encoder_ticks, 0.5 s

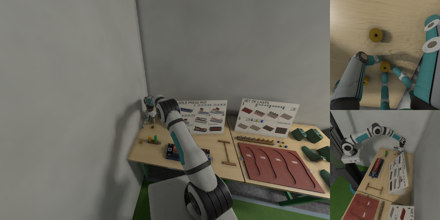R joints -11 64 60 0 55 -10, 739 136 817, 0 0 -100, 93 37 0, 41, tips 0 -28 146, 111 -37 129, 17 24 147, -17 23 147, -110 -36 131. Torso joints 683. Base. Camera 24 169 1634, 70 -16 -69, -23 -97 0
1919,2780,2734,2047,2677,1932,41,0,-28,146,111,-37,129,17,24,147,-17,23,147,-110,-36,131,683,0,0,2048

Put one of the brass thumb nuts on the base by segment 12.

1920,2781,2733,2047,2677,1932,21,0,-16,147,113,-37,129,10,13,146,-12,17,146,-113,-37,129,683,0,0,2048
